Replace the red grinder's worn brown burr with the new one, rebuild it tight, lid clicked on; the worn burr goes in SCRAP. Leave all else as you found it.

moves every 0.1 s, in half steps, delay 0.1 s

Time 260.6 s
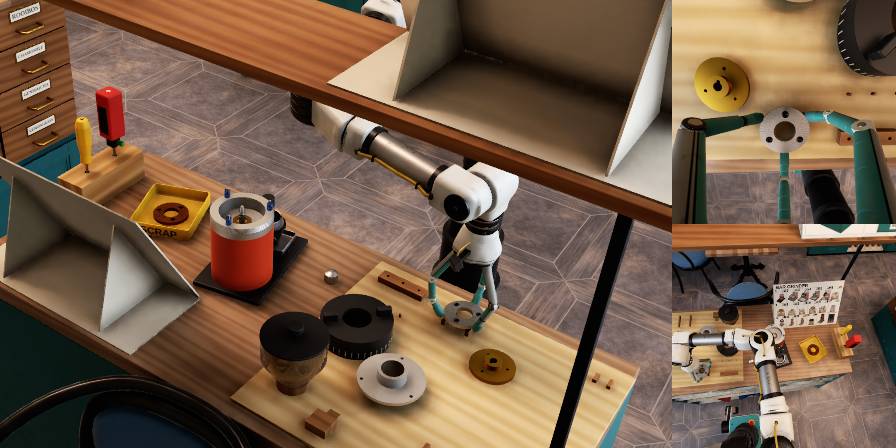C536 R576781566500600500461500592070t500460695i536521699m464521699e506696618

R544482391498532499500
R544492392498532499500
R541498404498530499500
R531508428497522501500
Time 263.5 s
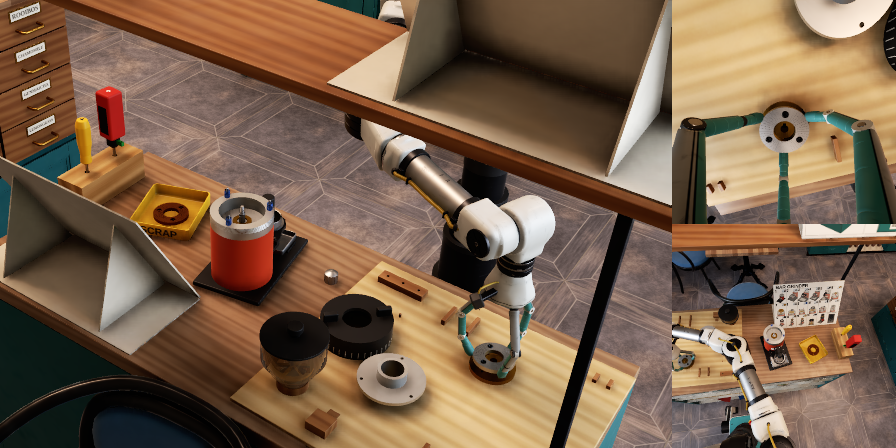C536 R585784541500600500486500599070t500460695i536521699m464520699e528699609

R501512503
R499512502
R502508501
R500506500
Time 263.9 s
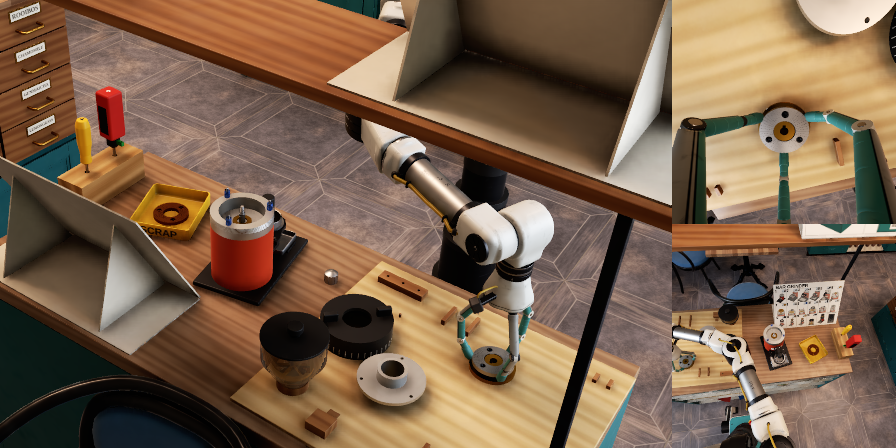C536 R585786542500600500486500599070t500460695i536521699m464521699e528699609

hold
R502498501
hold
hold
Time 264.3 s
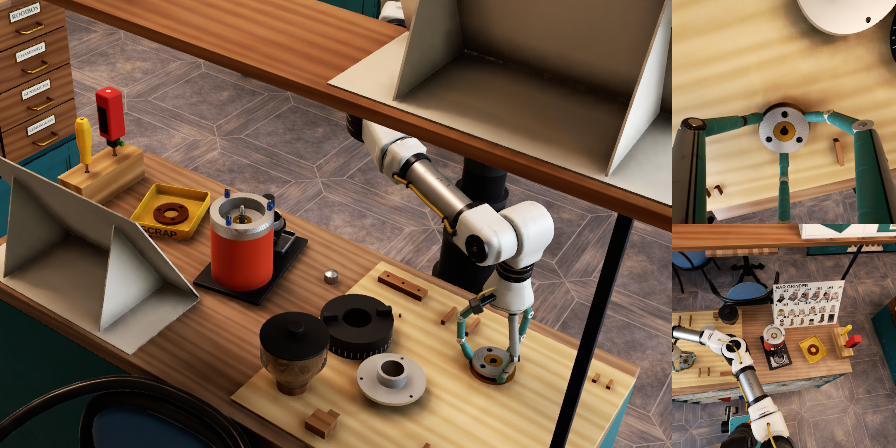C536 R585786542500600500486500599070t500459695i536521698m464521698e528699609

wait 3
Rt500505499i492495499m508496499
Rt500501500i499499500m501499500
Rt500499502i501500501m499500501
Rt500499504i501501501m499501501
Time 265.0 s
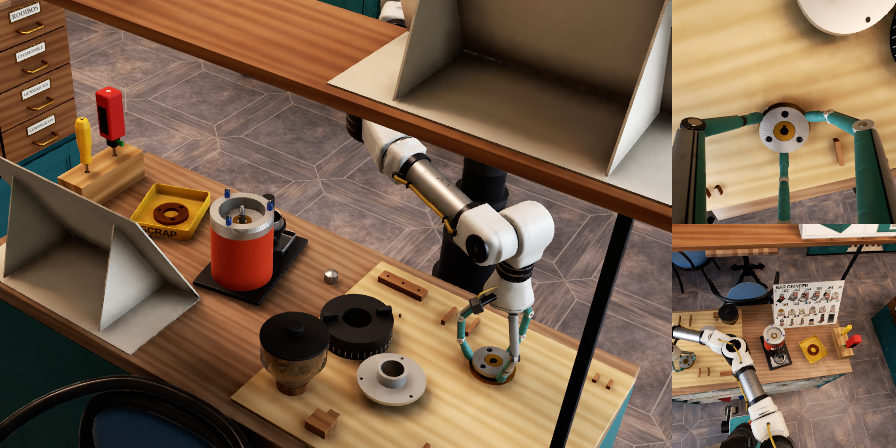C536 R585786542500600500486500599073t500458696i537522699m463521699e528699609

R499498502t500498504i501501501m499501501
Rt500498502i502501500m498501500
Rt500493500i506504500m493504500
Ri506503500m493504500
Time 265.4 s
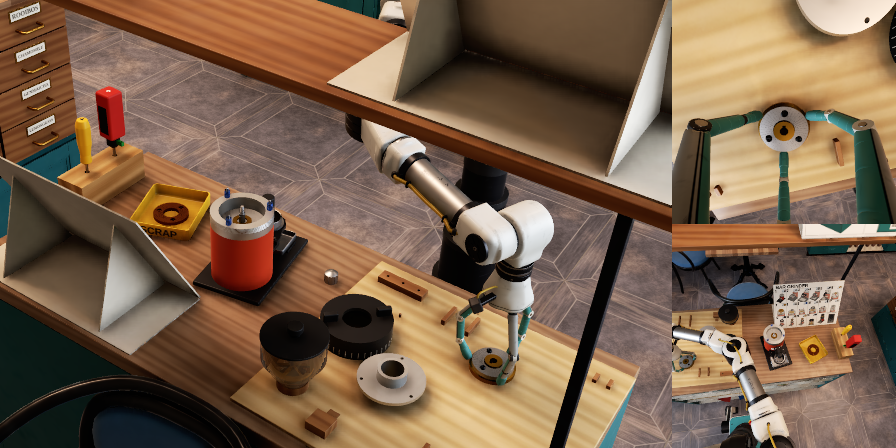C536 R585786542500600500486500599080t500454700i540523699m459523699e528699609

Ri503502500m496502500
Rm500501500
Rm501500500
hold
R502490501
R502474501
R502454501
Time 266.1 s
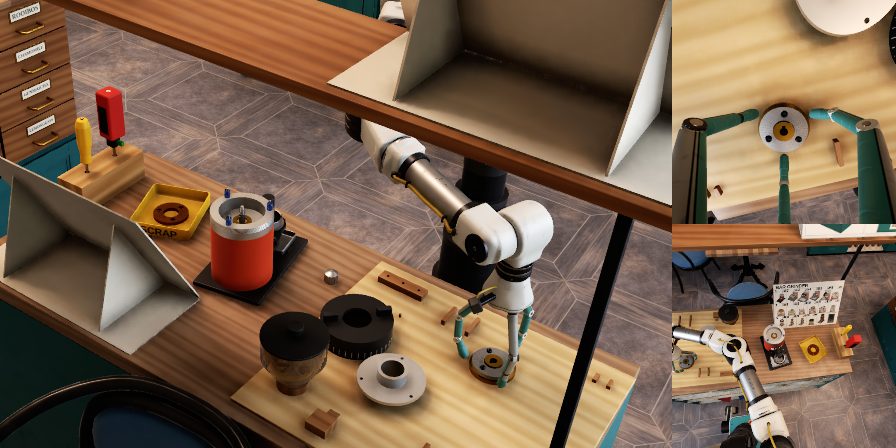C536 R585785542500600500486500599088t500450699i543525699m456526700e528699609

R502438501
R503438503
R504456502
hold
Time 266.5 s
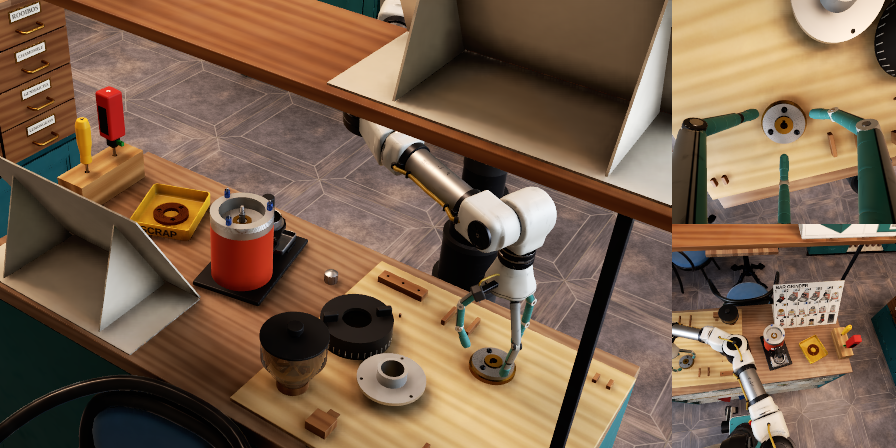C536 R585777541500600499486501599088t500450699i543525699m456526700e526694609

hold
R502496501
hold
hold
R501510503t500505500i496497500m504497500
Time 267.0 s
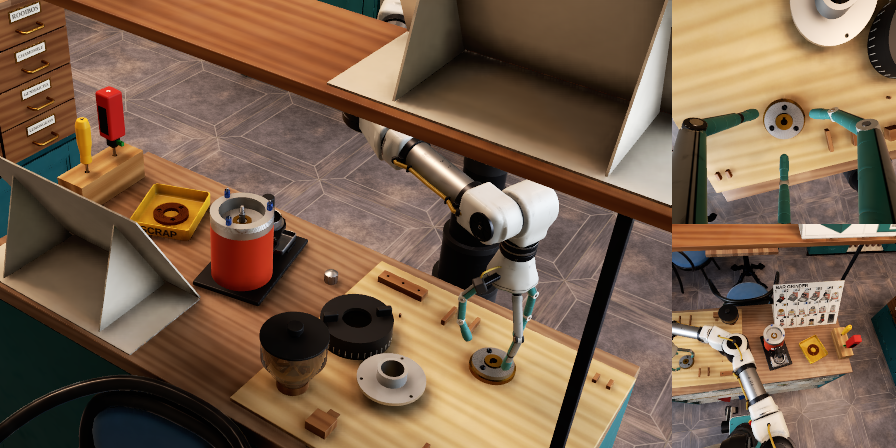C536 R585775542500600500486500599088t500450699i543525699m456526700e526694609

R503522503t500510493i491495494m509495496
R503530503t500512485i490494486m510494488
R503530503t500512474i490494476m510494477
R502520501t500512477i490494476m510494474
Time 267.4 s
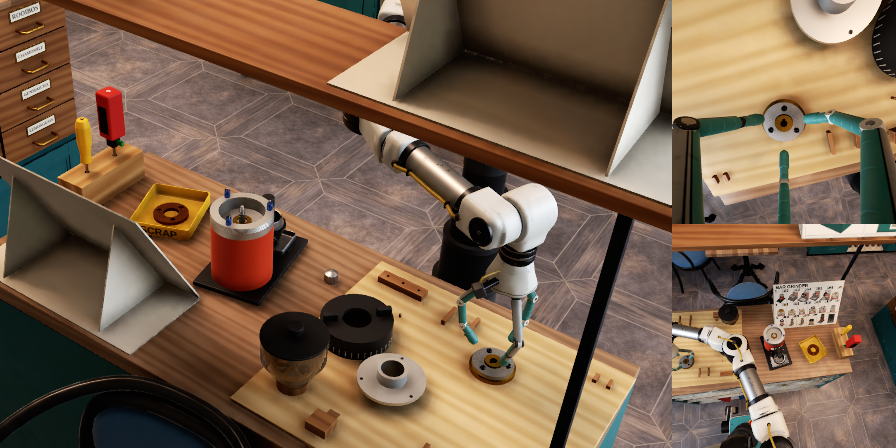C536 R585779542500600500486500599062t500463687i532519688m468519690e527695609

R502510501500498500500t500503499i497498499m503498499
Rt500511495i487492494m514492495
Rt500502495i499499494m502499493
Rt500499493i502502491m497501489
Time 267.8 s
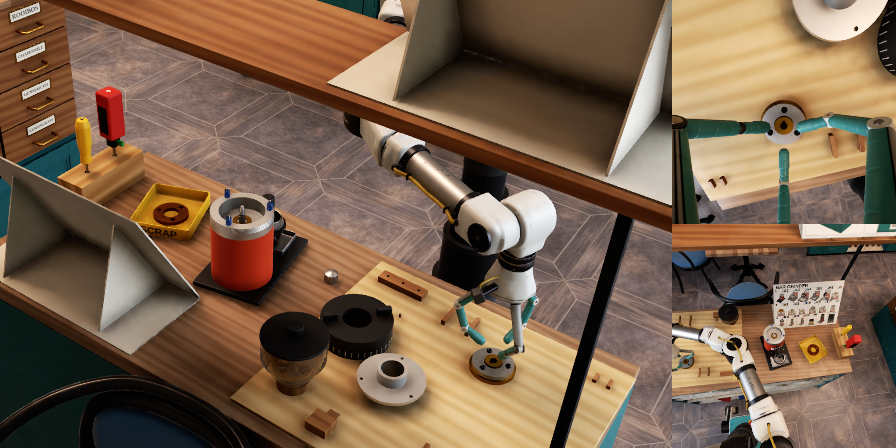C536 R585781542500600500485500599031t500477669i518510670m482511672e527697609

Rt500497498i504503497m496502496
hold
Rt500500499i501500500m501500500
Rt500499500i501500500m499501500
hold
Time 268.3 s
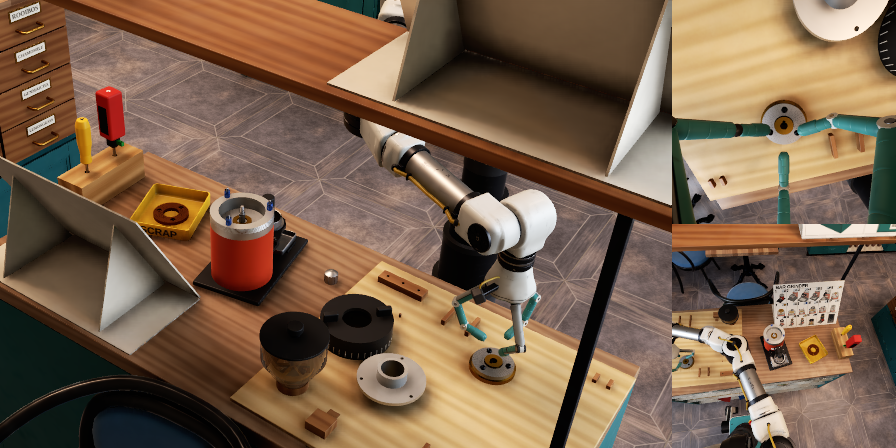C536 R585781542500600500485500599042t500473667i524514667m477514668e527697609

hold
R502510501500504500500
R502524501
R501536503500506500500
R501540503
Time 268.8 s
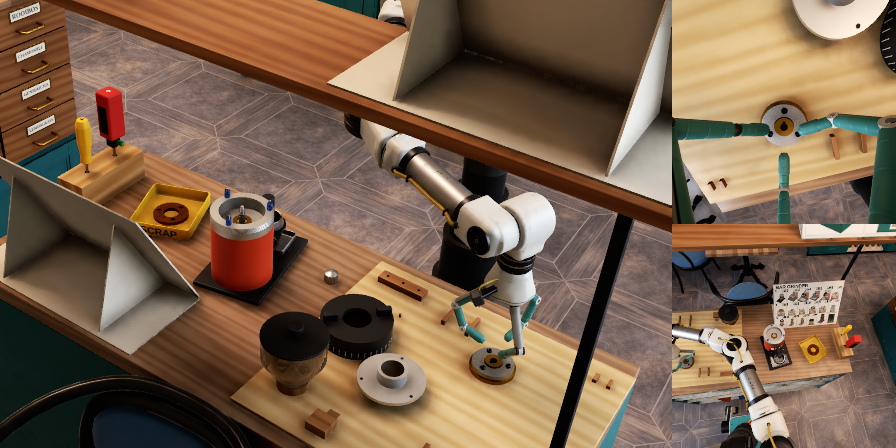C536 R585784542500600500487500599042t500473667i524514667m476514668e528698609

R501538503
R502534501
R502522501
hold
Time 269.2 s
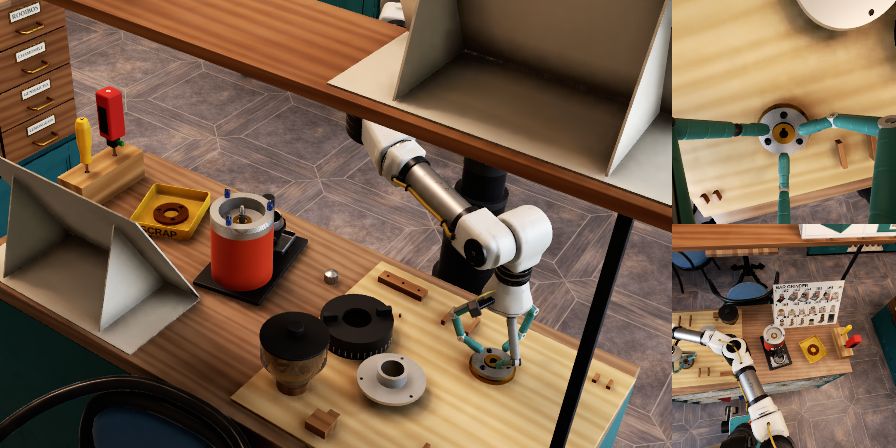C536 R585789542500600500488500599042t500473667i524514667m476514668e528701609

hold
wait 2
R502502501
R502504501
R502508501
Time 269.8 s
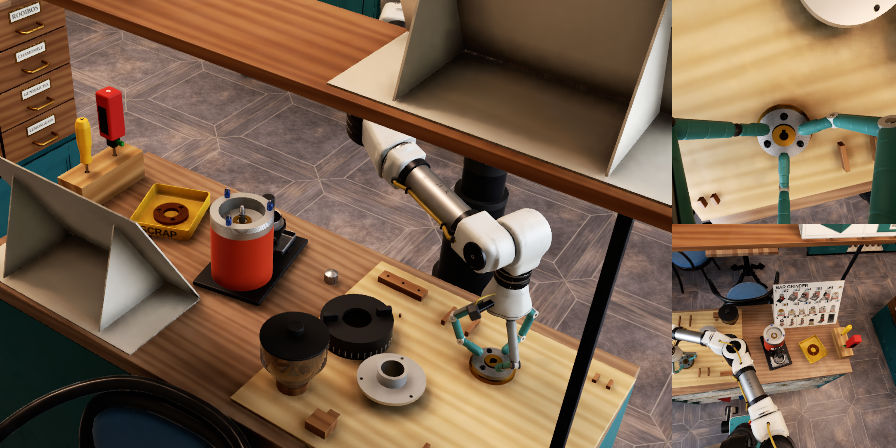C536 R585790542500600500488500599042t500473667i524514667m476514668e529701610

R502510501
R501510503
R501510503
R501508503
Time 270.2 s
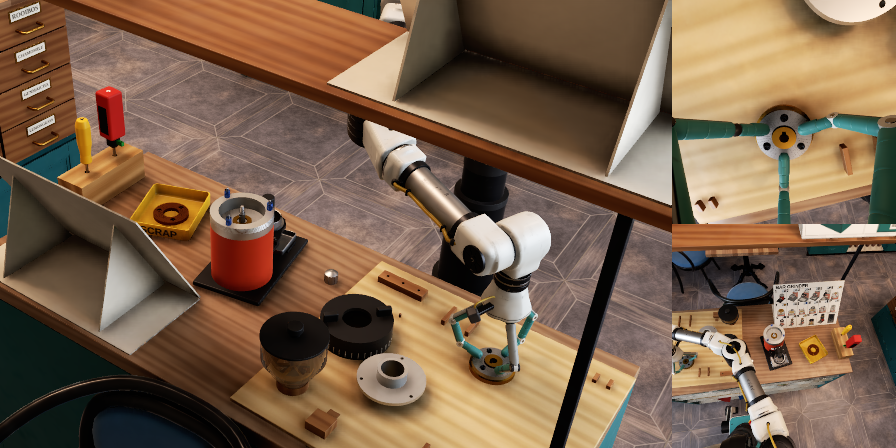C536 R585792542500600500488500599042t500473667i524514667m476514668e529702610

R502498501t500500501
hold
hold
hold
hold
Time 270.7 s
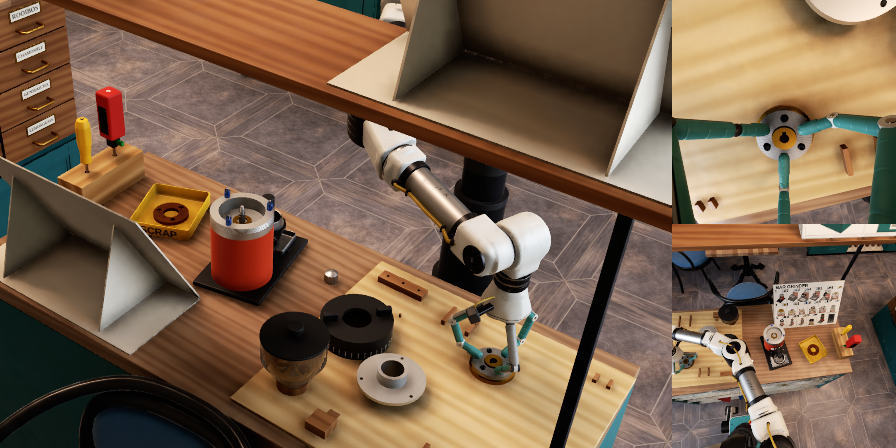C536 R585791542500600500488500599042t500473667i524514667m476514668e529702610

hold
Rt500500501
Rt500505500i496498500m504497500
R501500503
Rt500505500i496498500m504497500
Rt500505500i496498500m504498500
Rt500505500i496498500m504498500
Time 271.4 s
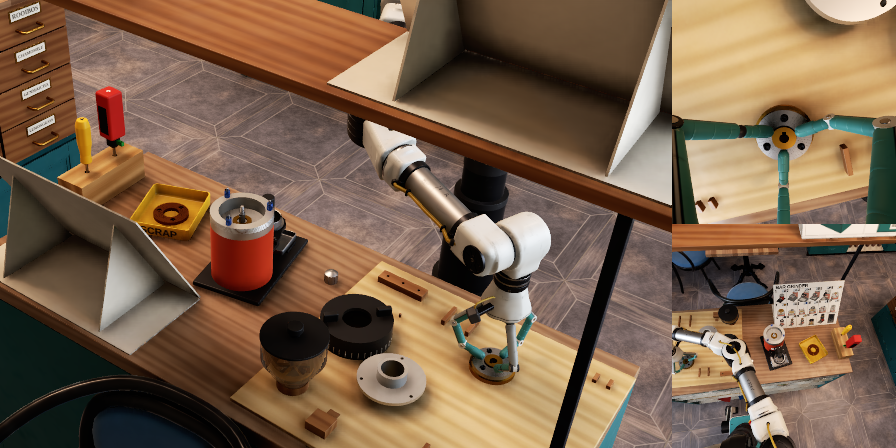C536 R585792542500600500488500599029t500480667i519511667m481510667e529702610

Rt500501500i496498500m504498500
Rt500503498i496498498m504498498
Rt500504498i495497497m505497497
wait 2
Rt500503499m506497498
Rt500504498i494496497m506497497
Ri493496497m507496497
Rt500505498i493495496m508496496
hold
Rt500507497i491494495m509495495
Ri490494495m510494495
hold
Rt500508496i489493494m512494494
hold
Rt500510495i487492493m513493493
Rm514492492
Rt500511494i486491492m515492492
hold
Rt500512493i484491491m516491491
hold
Rt500513493i483490490m518490490
Rt500514492i482489489m518490489
Rm519489489
R493488506t500515491i481488488m520489488
R480472511500496500500
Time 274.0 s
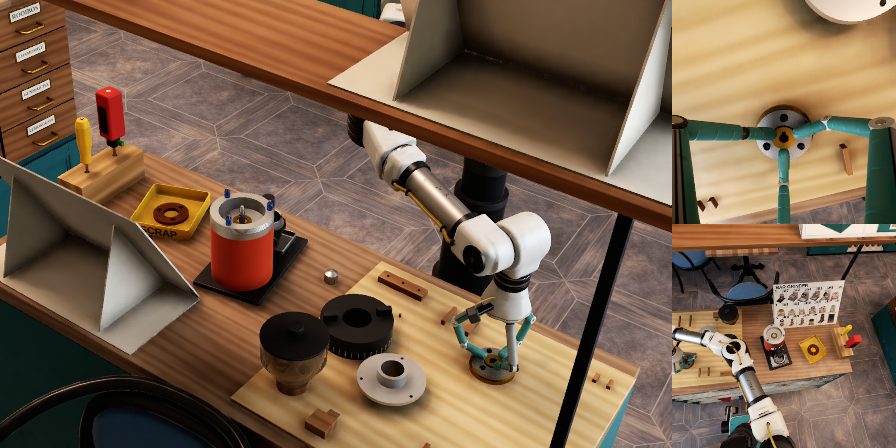C536 R585791542500600500488500599025t500483665i517510667m483510667e529702610

R451454525500494500500
R423436540500490500500
R396424555500486500500i479489487m519488488
R379420563500484500500
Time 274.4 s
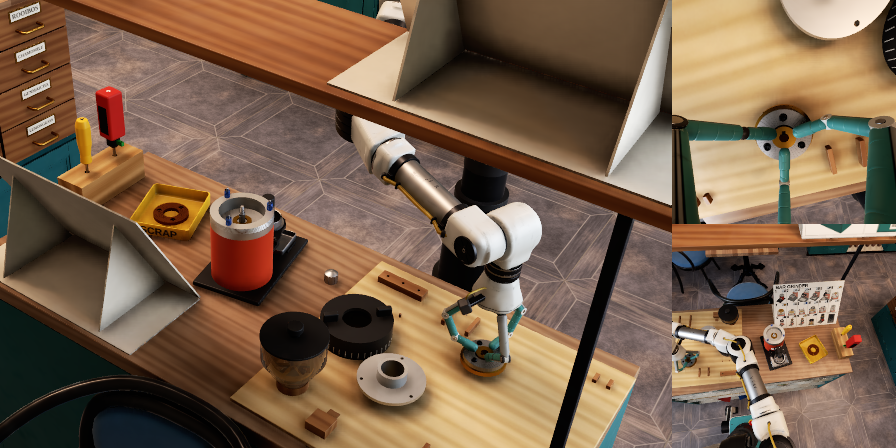C536 R579787544500600500485500599025t500483666i518510667m484510667e521700611

R371418569500482500500
R368422572502482501500
R368424572502482501500
R368424572502482501500
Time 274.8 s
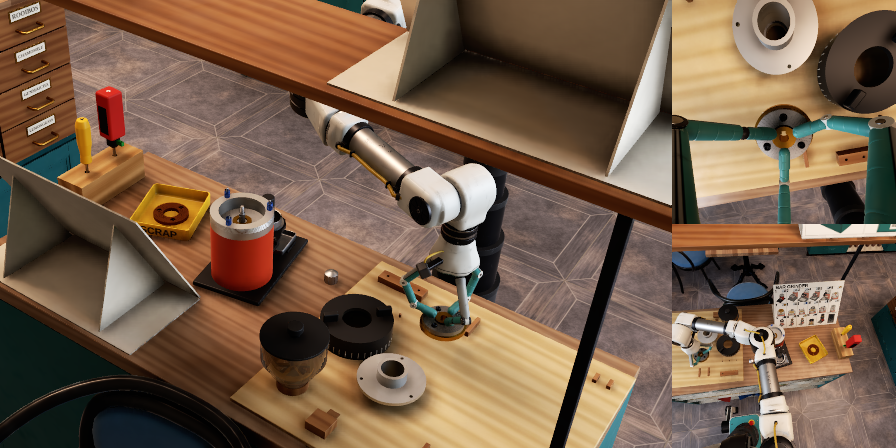C536 R557774556500600499475501597025t500483666i518510667m484510667e495691624

R368426572502484501500
R368426570502484501500
R368426570502482501500
R369426568502482501500
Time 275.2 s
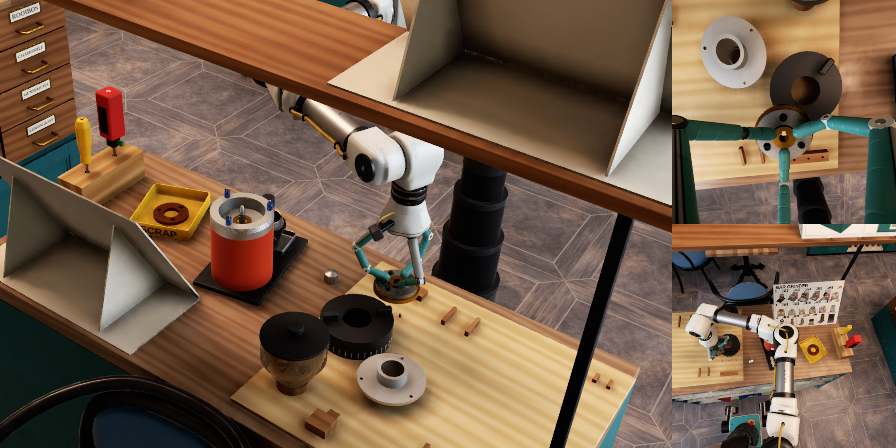C536 R536764567500600499467501594025t500483666i517510667m484510667e479685639

R368426570502482501500
R368426570502482501500
R368428570500482500500
R368432572500482500500
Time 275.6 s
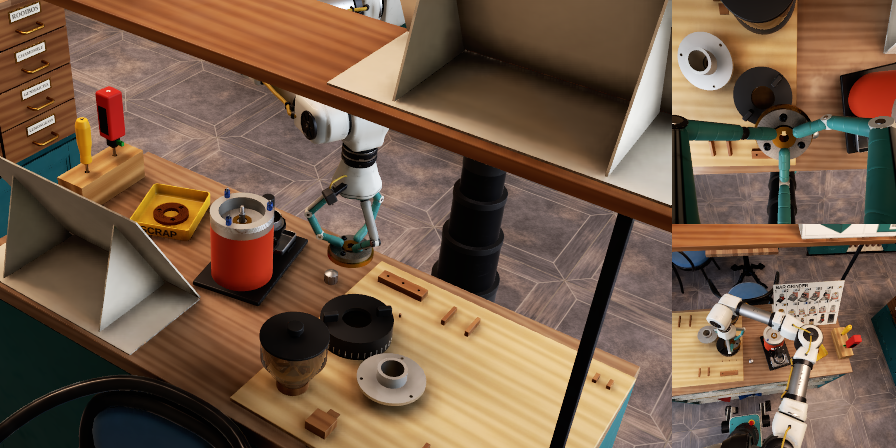C536 R515753577500600500457500590025t500483666i517510667m484510667e468680656

R365442573500482500500i478490486m519487487
R362456574502482501500
R360470573502482501500
R360482573502482501500
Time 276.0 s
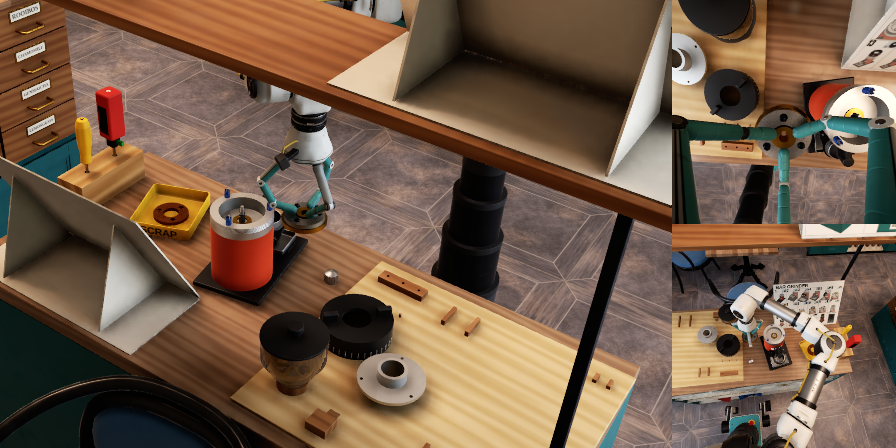C536 R496746587501600499450501586025t500483666i517510667m483510667e462678670

R373496567502484501500e480498593
R395506557501486503500e486500578
R428516540e492506553
R461524521499494502500e495510533
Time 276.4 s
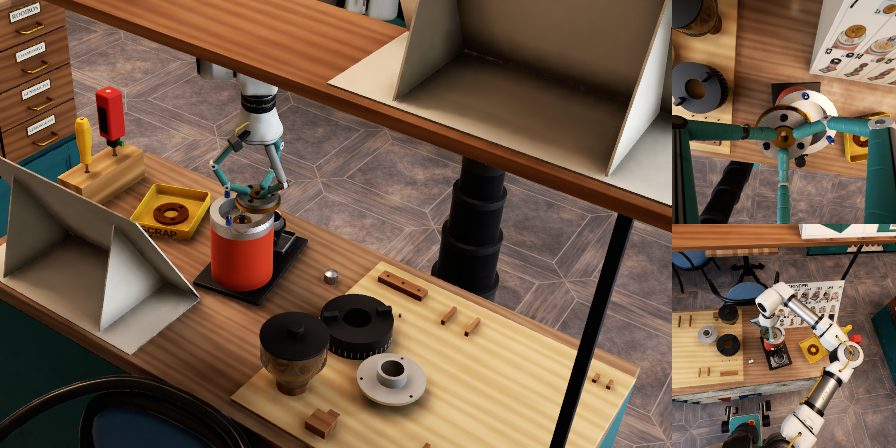C536 R473746599501600500441500581025t500483666i517510667m483509667e458677687

R485522509
hold
R504502502
hold
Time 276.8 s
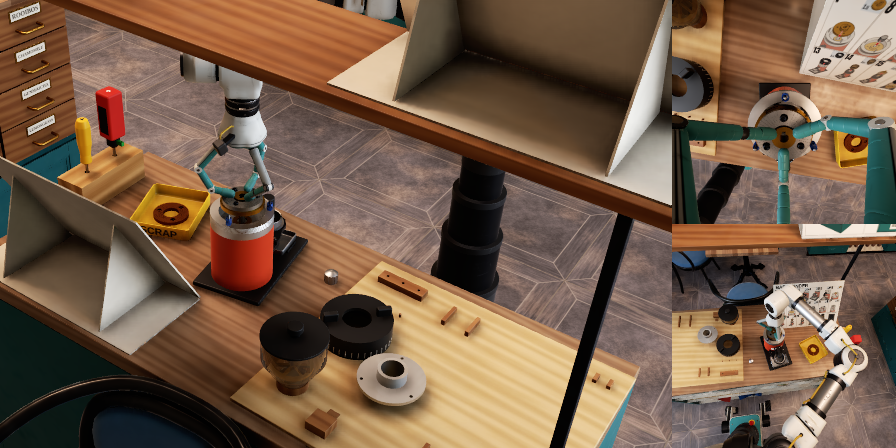C536 R470750600500600500440500580025t500483666i517510667m483509667e458679689

hold
hold
hold
hold
hold
R504492500
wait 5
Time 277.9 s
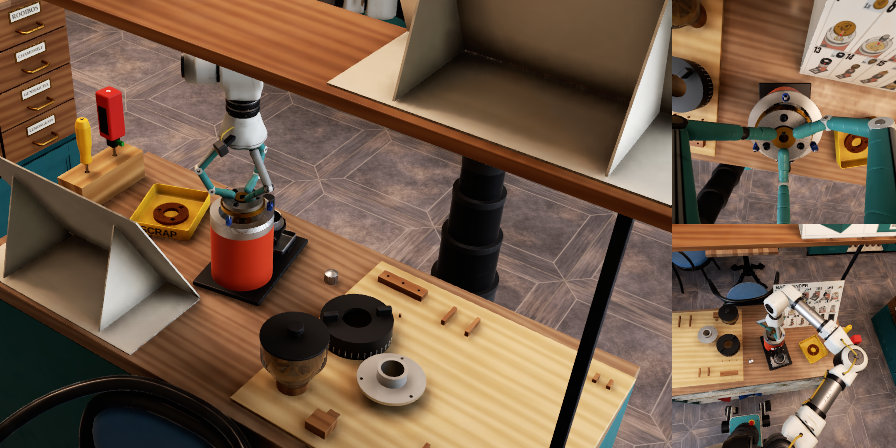C536 R470750600500600500440500580025t500483666i517510667m483509667e458679689

R504494502
R503494503500502500500
R502498505500504500500
R500500504
R501504503
R504506502
R504506502
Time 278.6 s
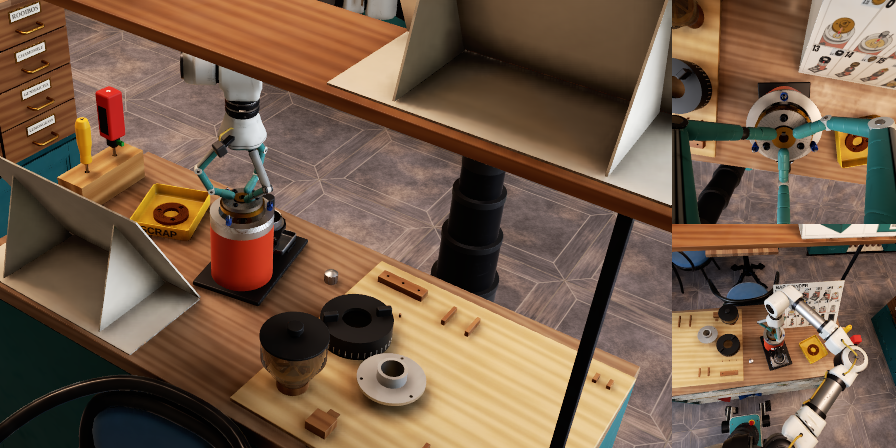C536 R470751601500600500441500581025t500483666i517510667m483509667e458679689

R504506502
R504506502
R504508502
R504508500
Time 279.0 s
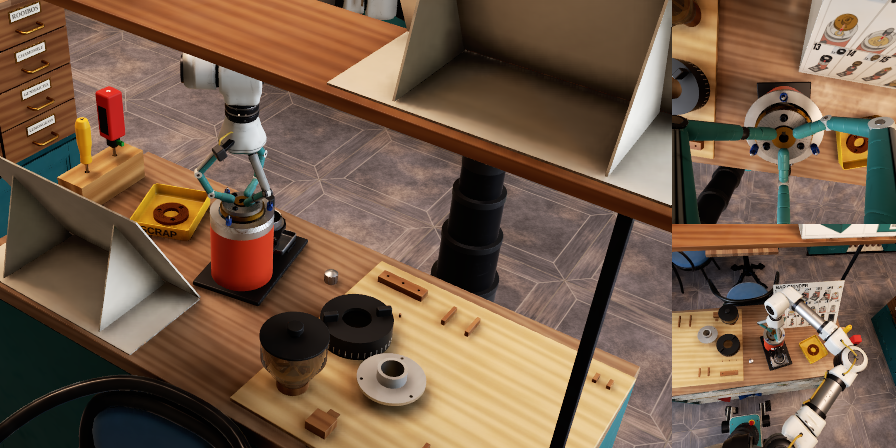C536 R470753601500600500441500581025t500483666i517510667m483509667e458680689

R504508500
R504508502
R504508502
R504510502
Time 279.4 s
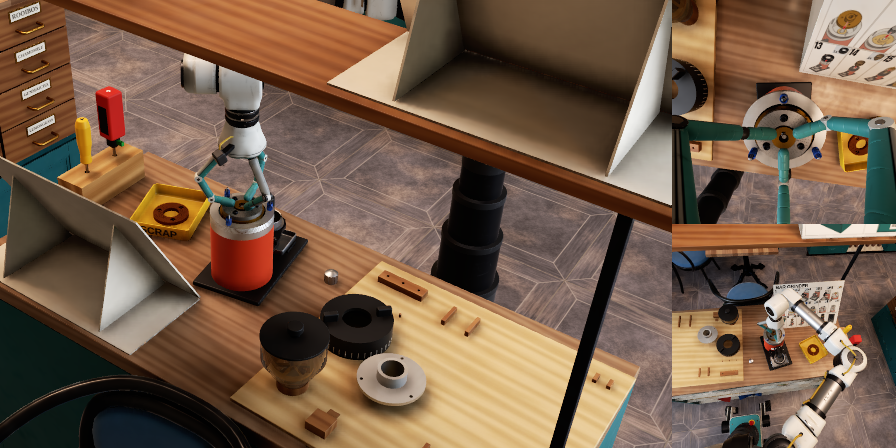C536 R470755601500600500441500581025t500483666i516510667m483509667e458681689

R504508500
R504506500
R504506500
R504508500
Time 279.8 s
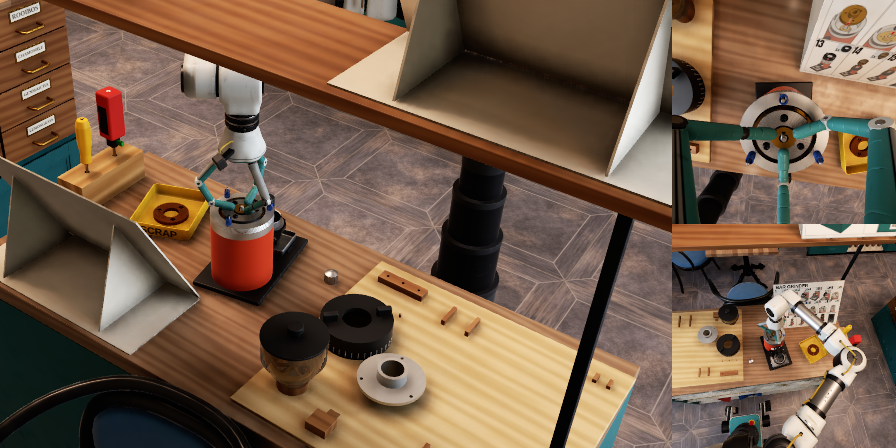C536 R470757601500600500441500581025t500483666i516510667m483509667e458682689

R504508500
R504504500t500515492i480488487m521488486
R504500502
hold
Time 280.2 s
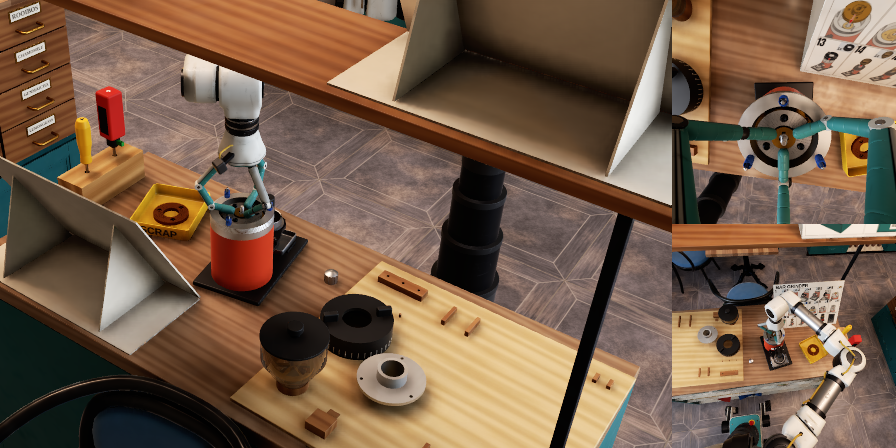C536 R470759601500600500441500581025t500483666i517510667m483509667e458682689

hold
R503494499
hold
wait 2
R504494502
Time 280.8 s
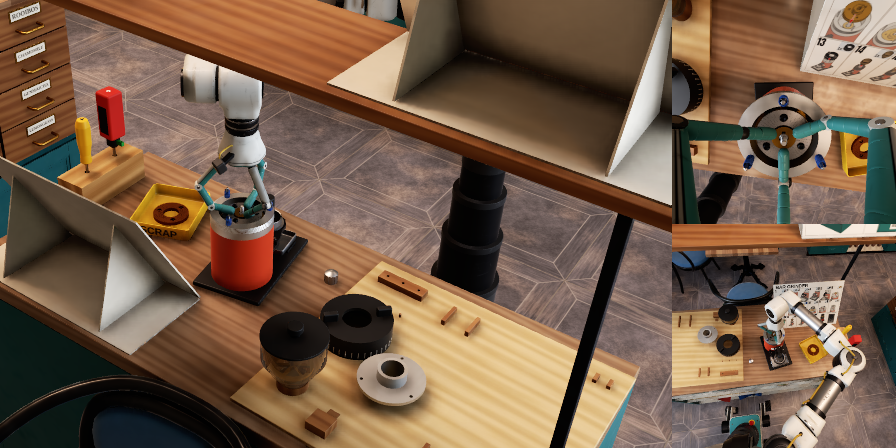C536 R470759601500600500441500581025t500483666i517510667m483509667e458682689

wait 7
R504498502t500512494i483491490m517490490
R504500502t500505498i493496497m507496497
R504502500t500499500i500500501m500500501
R504504500i501501500m499501500
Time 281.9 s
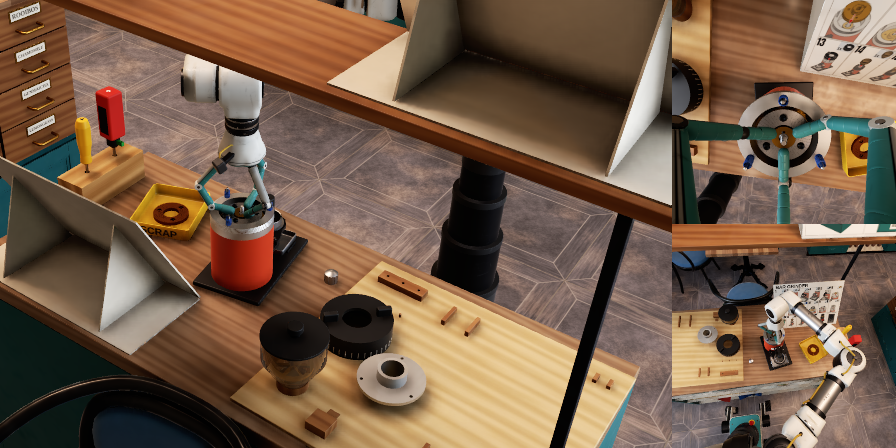C536 R470759601500600500442500581025t500482666i517510667m483509667e458682689

Rt500498500i502501500m498501500
Rt500497500i503501500m497501500
Rt500494500i505502500m495503500
Rt500492501i506504501m494504501
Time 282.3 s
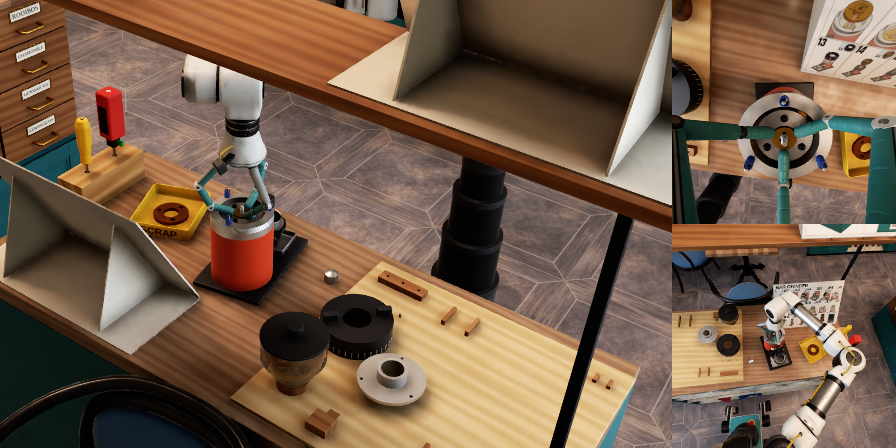C536 R470759601500600500441500581031t500478666i520511667m481511666e458683689

Ri507504501m494504501
Rm494504501
Rt500500501m495503502
Rt500500501i503502502
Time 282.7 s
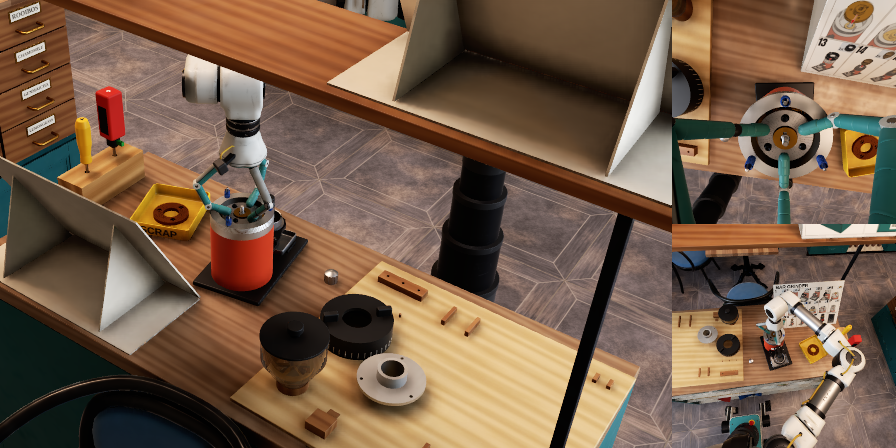C536 R470759601500600500441500581043t500473667i525514667m476514667e458683689

R501500503
R501482503
R501460503
R501432503i501500501
R504410502i498499500m502499500
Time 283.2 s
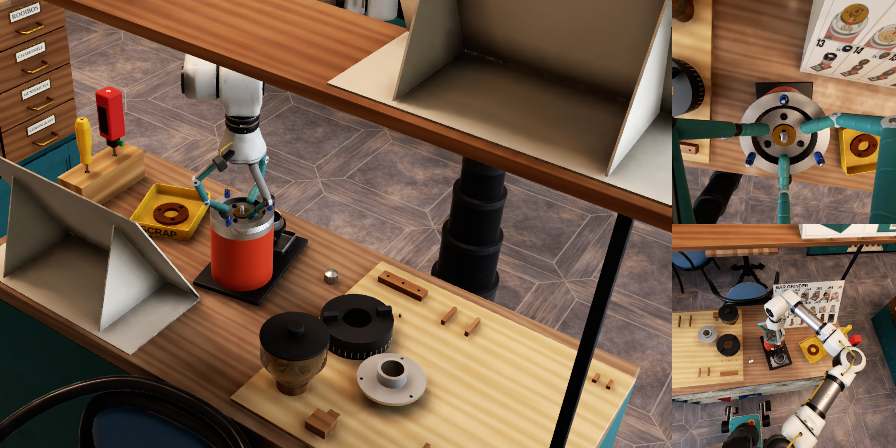C536 R470755601500600500441500581047t500473668i527516669m473515668e458681689

R504404502i497498499m503498499
R504408500
R503434499
R504460500
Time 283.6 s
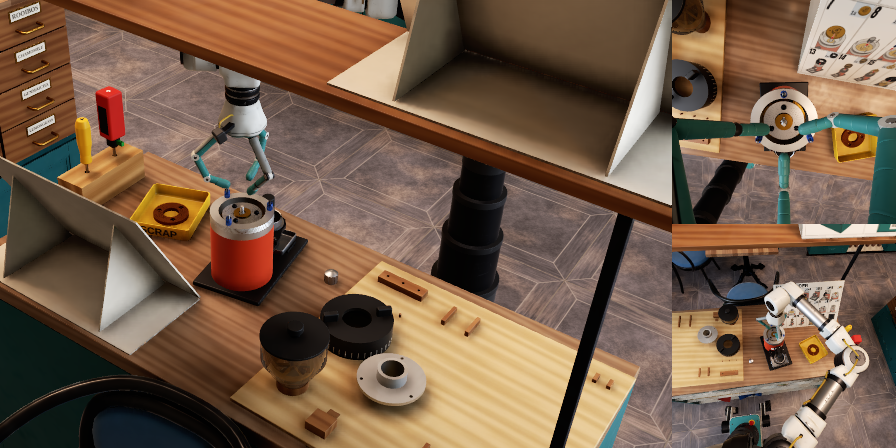C536 R470741601500600499441501581042t500473668i524514668m476514667e458676689

hold
hold
R502496501
hold
hold
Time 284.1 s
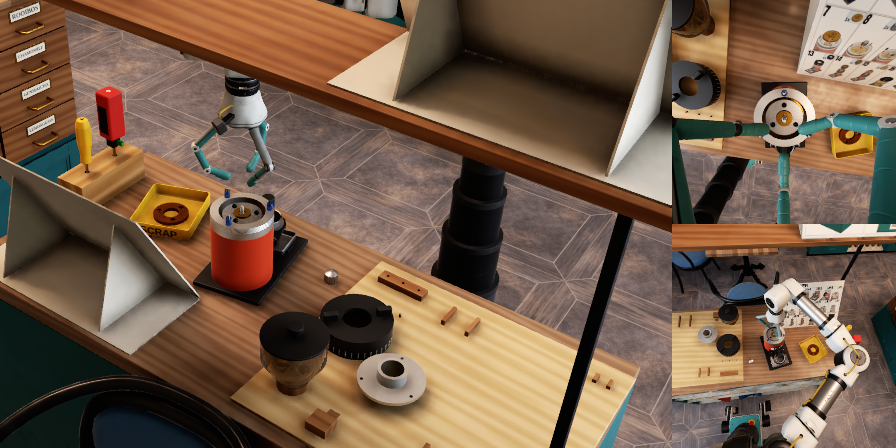C536 R470739601500600500441500581042t500473668i524514668m476514667e458676689

hold
hold
R502498501
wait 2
Rt500498503i501501503m498501503
Rt500484516i512507516m488507516
Rt500460528i533519529m467519529
Rt500447525i549528526m451528526
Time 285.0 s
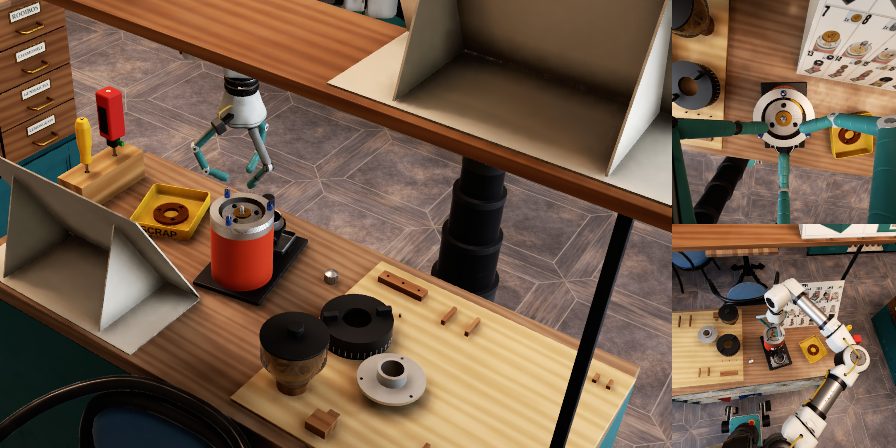C536 R469739601500600500441500581065t500460681i533519680m467519680e458676689

Rt500459513i541524512m459524512
Ri523513502m477513502
Rt500489500
Ri502501500
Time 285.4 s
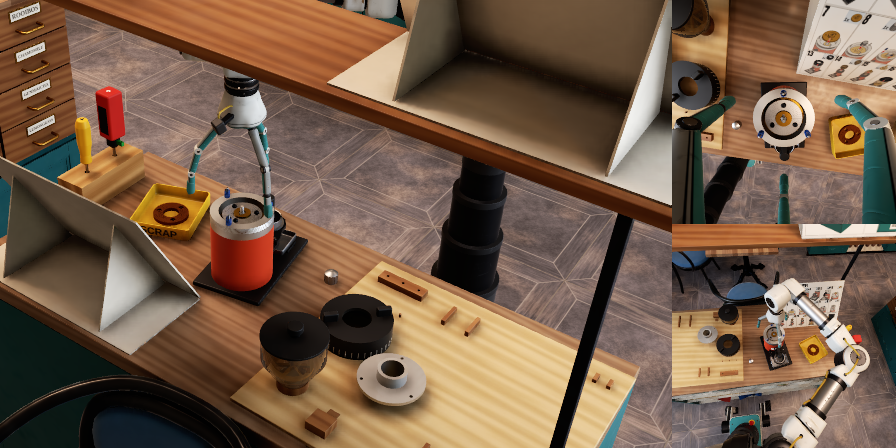C536 R469739601500600500441500581175t500409700i583548700m417548699e458676689

Rt500496499
Rt500504499i496498500m504498500
Rt500518504i483490505m517490505
Rt500521504i482490504m518490504
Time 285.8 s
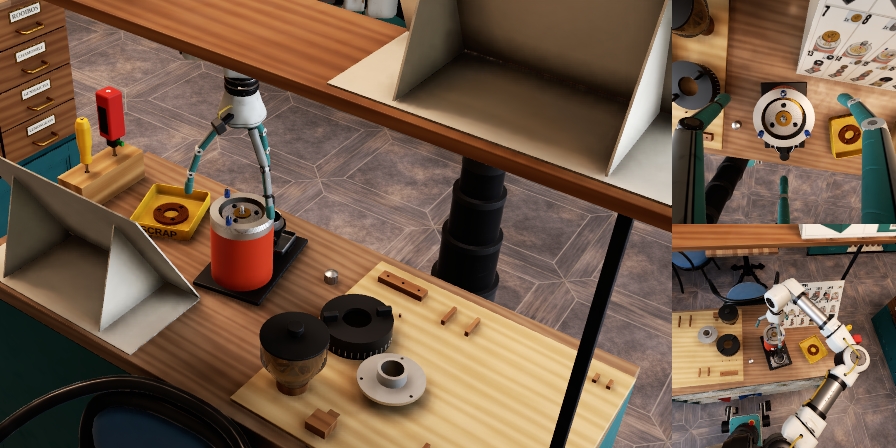C536 R469739601500600500441500581173t500408700i580546700m420546700e458676689

Rt500520503i484491503m516491503
Rt500514500i489494500m511494500
Rt500512500i490494500m510494500
Rt500512499i491495499m510495499
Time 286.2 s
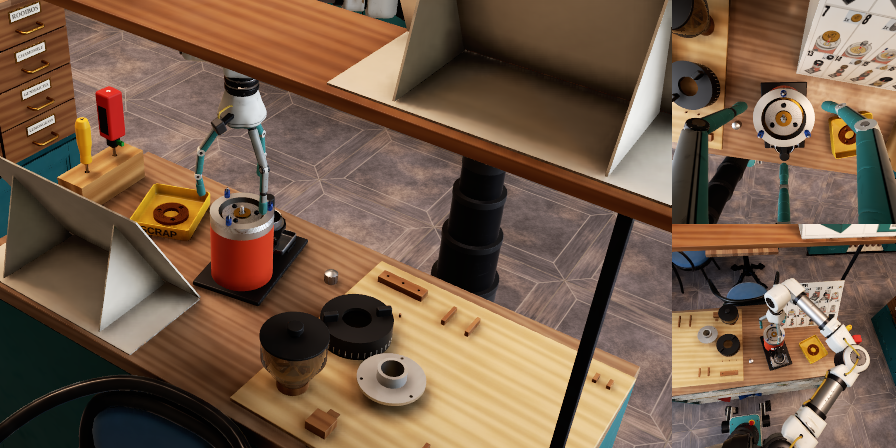C536 R469739601500600500441500581123t500434703i559534704m441534704e458676689

Rt500511498i491495498m509495498
Rt500510497i492495498m508495498
Rt500509497i492495497m508495497
Ri492495497m508495497
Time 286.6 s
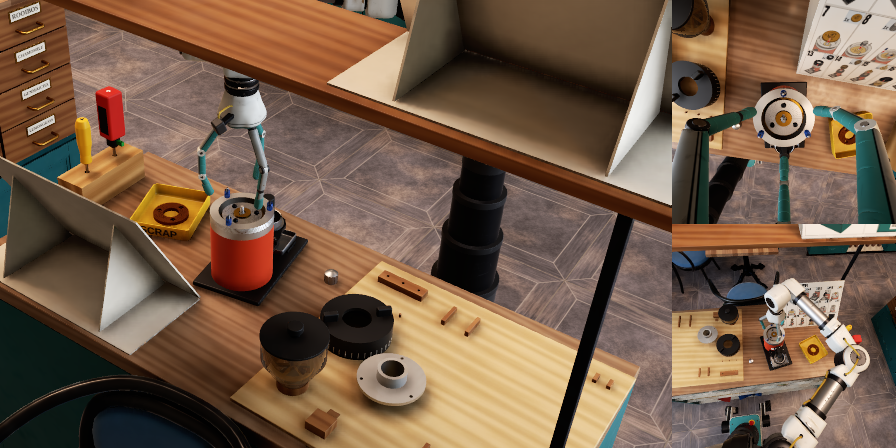C536 R469739601500600500441500581095t500449701i547527702m453527702e458676689

Ri495497498m505497498
hold
hold
R486494518500498500500t500498500i501501500m499501500
R467490538500496500500
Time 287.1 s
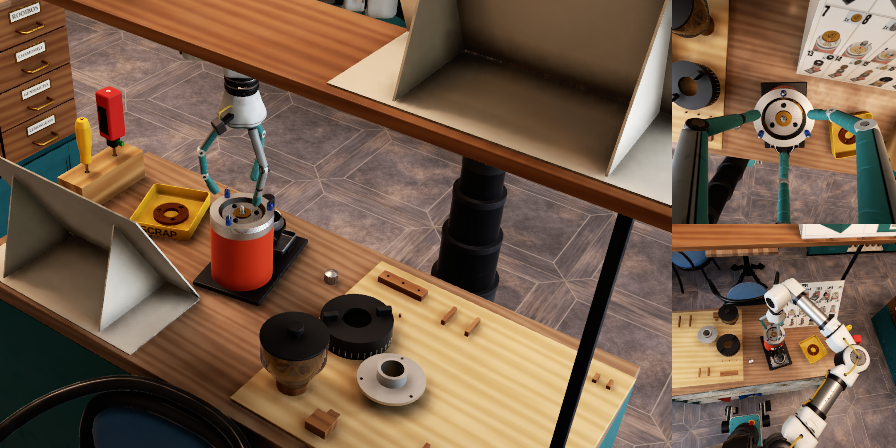C536 R469739601500600500441500581082t500453699i541524699m459524699e458676689

R437486570500492500500
R417482594500488500500
R399480610500486500500
R391478620500484500500e504494614
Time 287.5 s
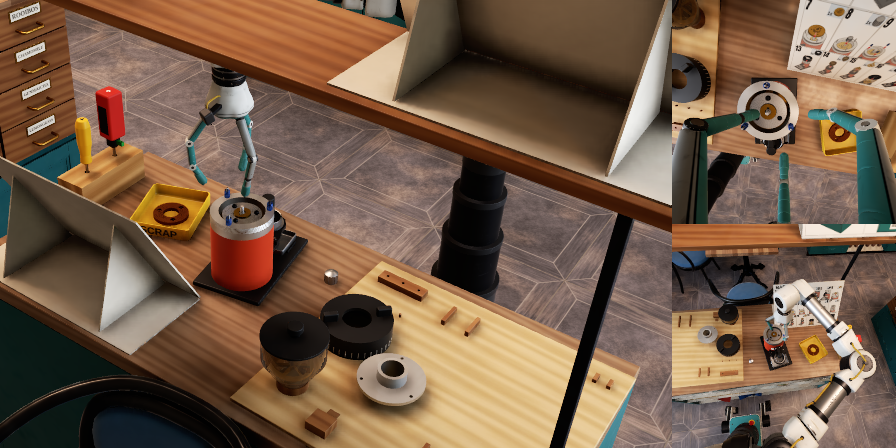C536 R460738611500600500438500578084t500451699i542524699m458524699e457676702

R388478623502484501500
R387478625502484501500
R389478625502486501500
R387478625499486502500
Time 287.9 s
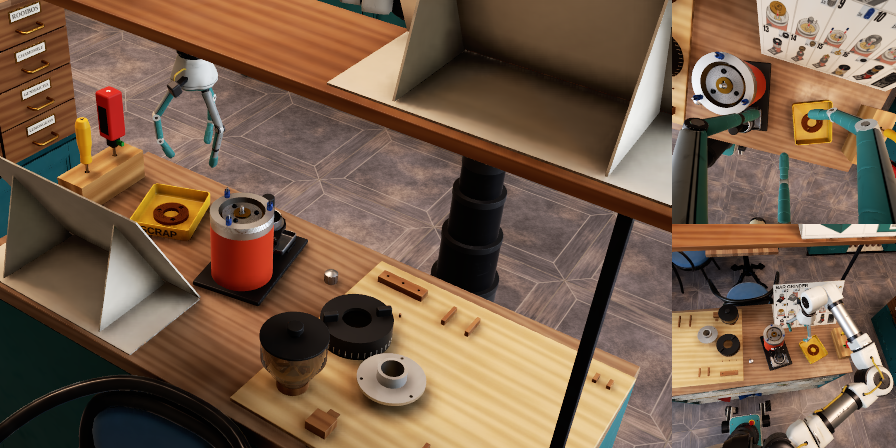C536 R444735628501600500432501573084t500451699i542524699m458524699e458675715

R386476627499484502500
R386476627499484502500
R386478627502484501500
R387480625502484501500
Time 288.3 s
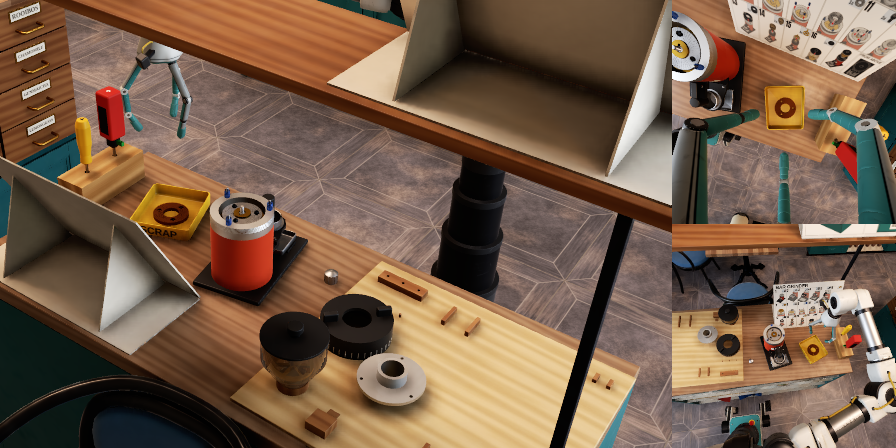C536 R423732650500600499426501567084t500451699i542524699m458524699e462676730

R387484625502484501500
R390488624501486503500
R397492616501486503500
R412496600501488503500
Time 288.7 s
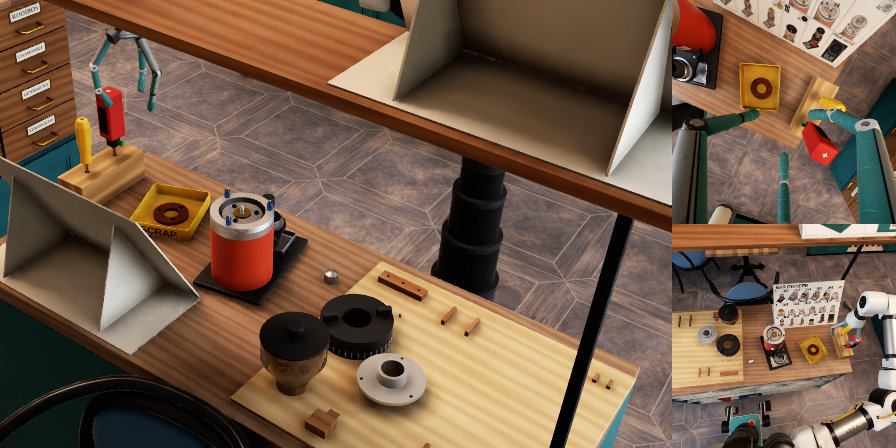C536 R405730669501600500420501561084t500451699i542524699m458524699e464676735

R435502575
R459506548501494503500
R479506526
hold
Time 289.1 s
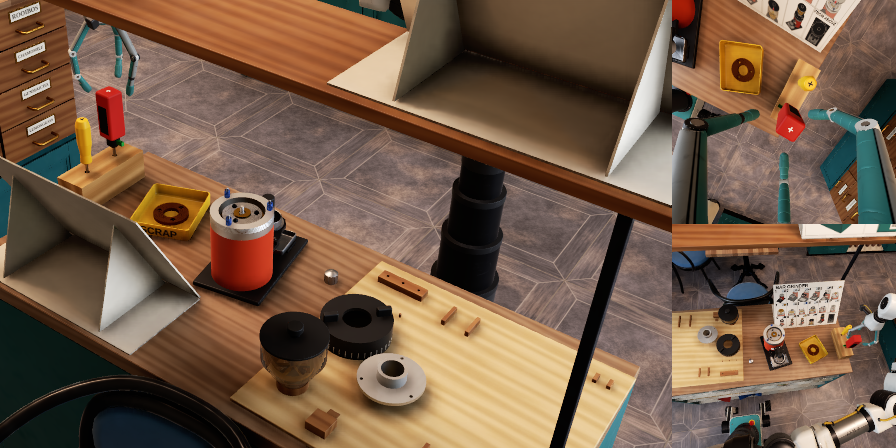C536 R395730681500600500418501557084t500451699i542524699m458524699e464676735

R500498504
R504496502500500500500
hold
hold
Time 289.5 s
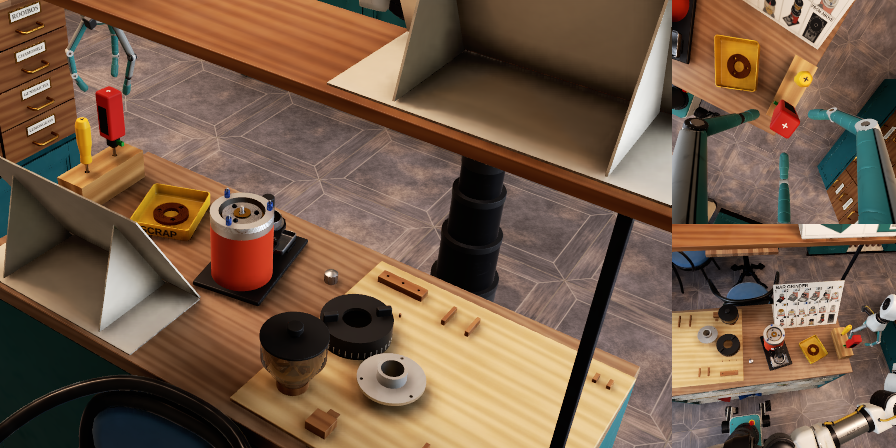C536 R394731682500600500417500556084t500451699i542524699m458524699e464676736

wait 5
R504496500
hold
hold
R504516500500504500500t500505500i496497500m504497500
R505536498500506500500
R504564500500508500500t500505500i496497500m504497500
